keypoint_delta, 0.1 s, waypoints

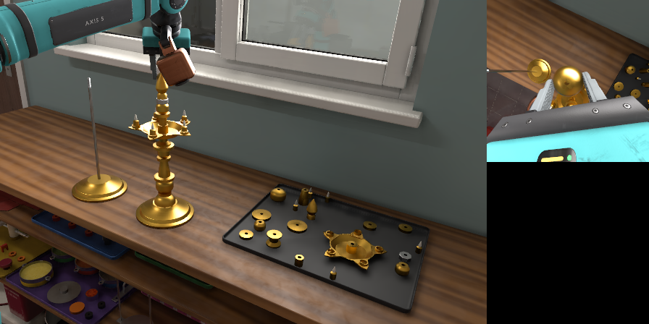R -182 248 1046, -6 92 40, 99 0 16, 55. Base. Camera 622, 2 42 91, 100 -6 0

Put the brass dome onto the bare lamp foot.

R373482490515500509497500498 B500500500
